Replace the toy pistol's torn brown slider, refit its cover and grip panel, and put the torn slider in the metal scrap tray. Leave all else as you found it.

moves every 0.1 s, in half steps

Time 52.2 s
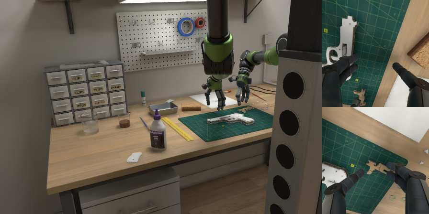C519 R607609577500600500564500577050t500466645i512533647m488533647e634528506 L567608564499600499453500588078t500548645i512453647m488453647e549534466

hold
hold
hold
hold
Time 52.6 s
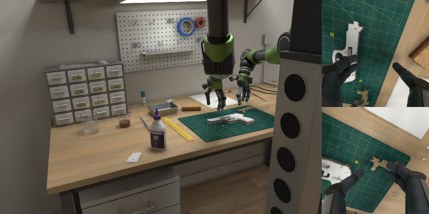C519 R607607574501600501564499576050t500466645i512533647m488533647e634528506 L566607562500600500453499588078t500548645i512453647m488453647e549534465

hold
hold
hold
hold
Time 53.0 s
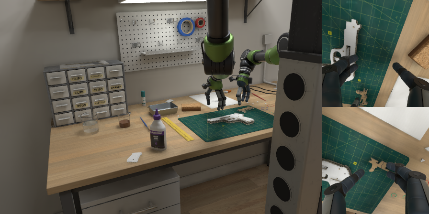C519 R607607575500600501564499577050t500466645i512533647m488533647e634528506 L566607562499600500453499588078t500548645i512453647m488453647e549534465

hold
hold
hold
R516506506500512500500t500496500i500503500m500503500 L500484498
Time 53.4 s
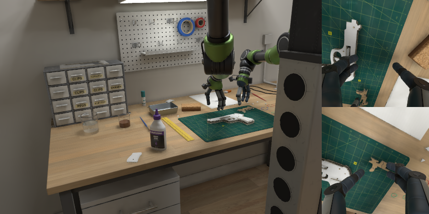C519 R607608575500600501564499576050t500466645i512533647m488533647e634528506 L566607562499600500453500588078t500548645i512453647m488453647e549534466

R534510513500524500500t500488500i500512500m500512500 L498466494
R546516517500532500500t500488500 L498456492
R545516519502532500500 L498456494500502500500
R534512513502524500500 L500468496
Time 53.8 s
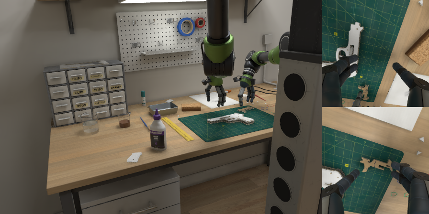C519 R614610578500600501576499566073t500455645i512544647m488544647e637528507 L566601562499600500453499589078t500548645i512453647m488453647e549534464

hold
hold
hold
hold
hold
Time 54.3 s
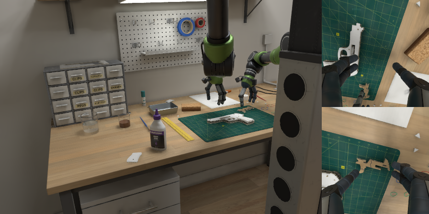C519 R615611579500600501578499562074t500454645i512544647m488545647e638528507 L566599562499600500454500589078t500548645i512453647m488453647e549534464

hold
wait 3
R498514498
R498528500498500498500
R498538500
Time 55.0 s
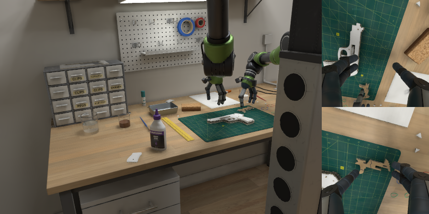C519 R615612579501600501578499562074t500454645i512544647m488545647e638527508 L566599562499600500454500589078t500548645i512453647m488453647e549534464

R498536500
hold
R500512498
hold
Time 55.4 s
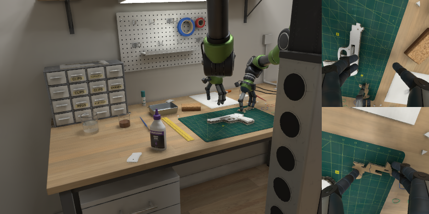C519 R615617579501600500578499562074t500454645i512544647m488545647e637524512 L566600562499600500454500589078t500548645i512453647m488453647e549534464

R500500496 L500498496
hold
Rt500505500i500496500m500496500
Rt500512500i500489500m500488500
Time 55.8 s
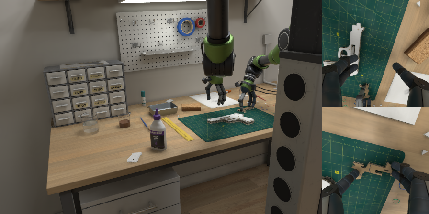C519 R615617579501600500578499562071t500455645i512543647m488544647e637524512 L566599562499600500454500589078t500548645i512453647m488453647e549534464

Rt500505500i500497500m500497500
Rt500509499i500494499m500493499
Rt500510499i500493499m500491499
Rt500510499
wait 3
R500494498
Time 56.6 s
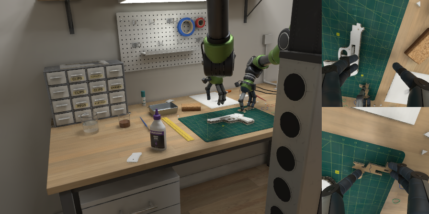C519 R615617579501600500578499562062t500460645i512537646m488541647e637524512 L566599562499600500454500589078t500548645i512453647m488453647e549534464

R500484498
R500468498
R500454498
R498448496
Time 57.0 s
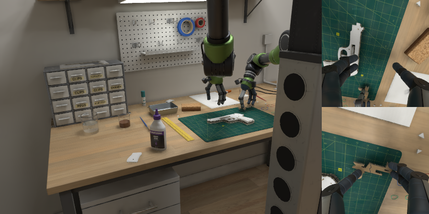C519 R615613579501600500578499562062t500460645i512537646m488541647e637526510 L566600562499600500454500589078t500548645i512453647m488453647e549535464

R498450496
R498464498
R500478498
hold
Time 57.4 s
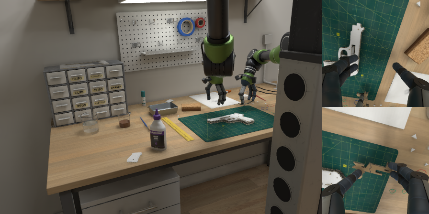C519 R615608579501600500578499562062t500460645i512537646m488541647e638528507 L566599562499600500454500589078t500548645i512453647m488453647e549534464

hold
hold
hold
R514490508500516500500
R531482519500532500500
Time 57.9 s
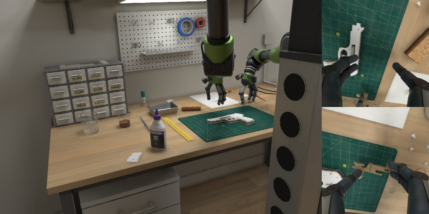C519 R616607580501600500580499560062t500460645i512537646m488541647e638528507 L566599562499600500454500589078t500548645i512453647m488453647e549534464

R551470534502552500500
R563464540502564502500
R571460544502574500500
R573460544500574500500
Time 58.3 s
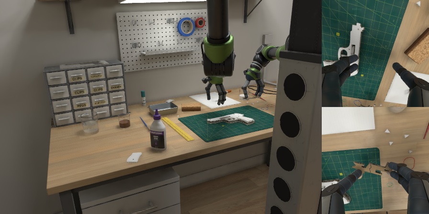C519 R626602586501600500596499530062t500460645i512537646m488541647e642528506 L566599562499600500454500589078t500548645i512453647m488453647e549534464

R565464540500568500500
R553468534500556500500
R535478521502536500500
hold
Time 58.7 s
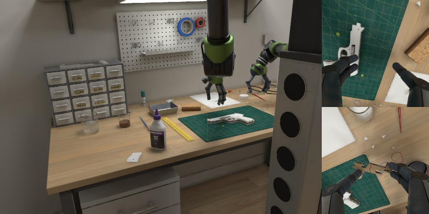C519 R634597591501600500600499501062t500461645i512537646m488541647e646528506 L566600562499600500454500589078t500548645i512453647m488453647e549534464

R506494502
R500498498500502500500
hold
R498498498
hold
B501500506
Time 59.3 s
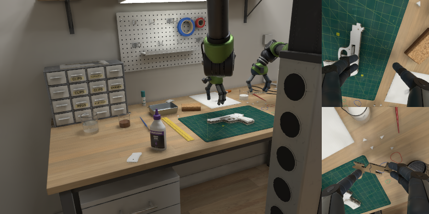C519 R634597592501600500600499499062t500460645i512537646m488541647e647528506 L566600562499600500454500589078t500548645i512453647m488453647e549534464

B503499516
B505498529
B506498540
B508498551
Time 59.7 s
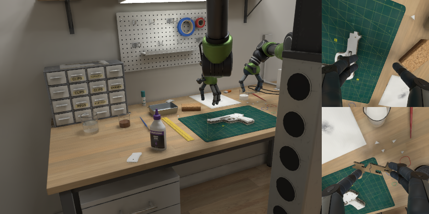C519 R622597596501600500600499507062t500461645i512537646m488541647e640528512 L557599561499600500447500585078t500548645i512453647m488453647e546534462

B510497560
B512496568
B512496574
B513497578
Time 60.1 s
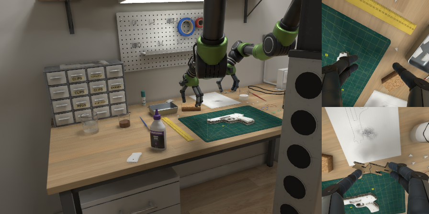C519 R589597603501600500597499526062t500461645i512537646m488541647e623528523 L531600556499600500432500574078t500548645i512453647m488453647e539534457

B514497581
B514496582
B513496582
B513496579
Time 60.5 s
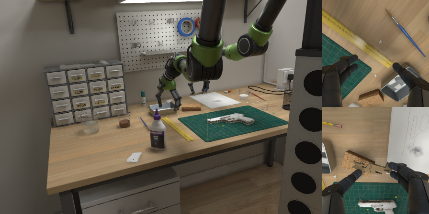C519 R546597602501600500588499547062t500461645i512537646m488541647e598528532 L501600543500600500417500556078t500548645i512453647m488453647e533535448

B513497574
B511497567
B510497559
B508497550
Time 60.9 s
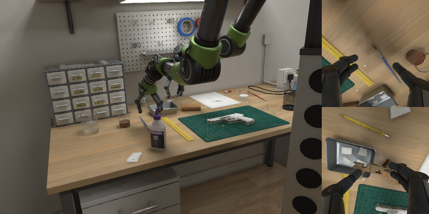C519 R512597593501600500577499564062t500461645i512537646m488541647e577528536 L479600527500600500408500538078t500548645i512453647m488453647e529535440

B507498539
B504499528
B502499516
hold
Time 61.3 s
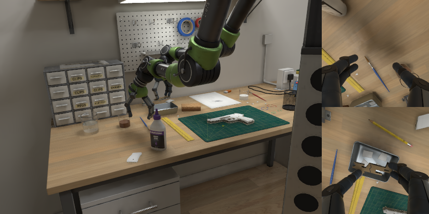C519 R497597588501600500571499570062t500461645i512537646m488541647e567529536 L471600518500600500405500530078t500548645i512453647m488453647e528535436

hold
hold
hold
hold
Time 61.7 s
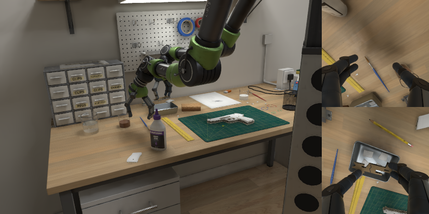C519 R498597587501600500571499570062t500461645i512537646m488541647e567528536 L471599518499600500405500530078t500548645i512453647m488453647e528534436

hold
hold
hold
R504524496500506500500
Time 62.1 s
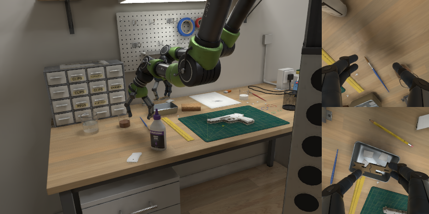C519 R498597588501600500571499570062t500461645i512537646m488541647e567528536 L471599518499600500405500530078t500548645i512453647m488453647e528534436

R504552496501510499500
R504582496501512499500
R502590496
R502580496
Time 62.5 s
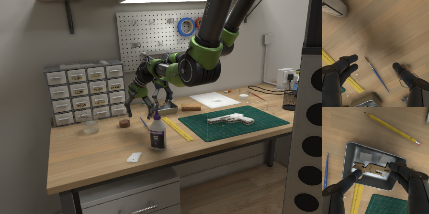C519 R498609587502600500575499567062t500461645i512537646m488541647e566528537 L471600518499600500405500530078t500548645i512453647m488453647e528534437

R502560496
R502534496
Rm500491499
Rt500506500i500497500m500493500
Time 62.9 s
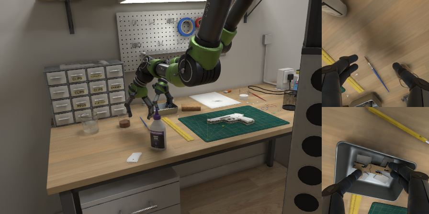C519 R498615587501600501575499566062t500461645i512537646m488541647e564526539 L471599518499600500405500530078t500548645i512453647m488453647e528534436

R501500499t500501500i500501500m500497500
Rt500497500i500504500m500500499
R501498499t500496500i500505500m500501500
Rm500501500
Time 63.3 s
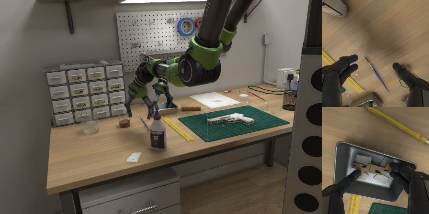C519 R498616587501600501575499566066t500458645i512540646m488541646e564525539 L471600518499600500405500530078t500548645i512453647m488453647e528534437

hold
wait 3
R500492497
R500482497t500497500i500503500m500503500
R500460497
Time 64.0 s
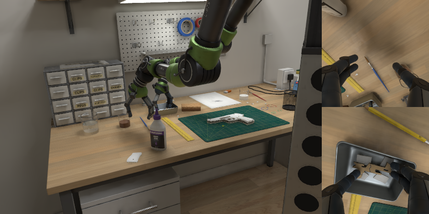C519 R498615587501600501575499566069t500456645i512542646m488542647e564526539 L471600518499600500405500530078t500548645i512453647m488453647e528534437

R503436494i500503500
R515406486
R529386473
R557388449
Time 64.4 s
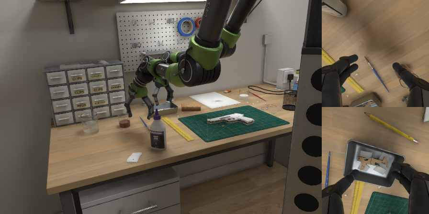C519 R499603586501600501575499566073t500454645i512545646m488544647e569530534 L471600518500600500405500530078t500548645i512453647m488453647e528534437

R577402430
R580426427
R568446438
R544468459
